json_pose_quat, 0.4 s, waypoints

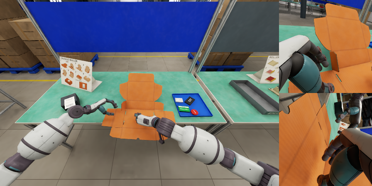R 551 -32 46, 71 -3 -71, 13 99 9, 39, tips 22 29 153, 30 88 155, 5 88 155. L 599 204 74, -3 -71 -70, -97 19 -15, 45, tips 21 -25 153, 30 -91 155, 6 -91 155. Base. Head 0 45. Camera 171 -1 690, 71 0 -71, 0 -100 0
{"right": {"position": [0.551, -0.032, 0.046], "rotation": [0.383, 0.077, 0.921, 0.015], "gripper": 0.039, "thumb": [0.022, 0.029, 0.153], "index": [0.030, 0.088, 0.155], "middle": [0.005, 0.088, 0.155]}, "left": {"position": [0.599, 0.204, 0.074], "rotation": [0.248, 0.564, -0.731, 0.294], "gripper": 0.045, "thumb": [0.021, -0.025, 0.153], "index": [0.030, -0.091, 0.155], "middle": [0.006, -0.091, 0.155]}, "base": [0.000, 0.000, 0.000], "head": [-0.002, 0.785]}

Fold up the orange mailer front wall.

{"right": {"position": [0.563, -0.040, 0.051], "rotation": [0.139, 0.064, 0.988, 0.004], "gripper": 0.040, "thumb": [0.022, 0.028, 0.153], "middle": [0.006, 0.087, 0.154]}, "left": {"position": [0.523, 0.189, 0.083], "rotation": [0.091, 0.483, -0.833, 0.254]}, "head": [-0.006, 0.785]}
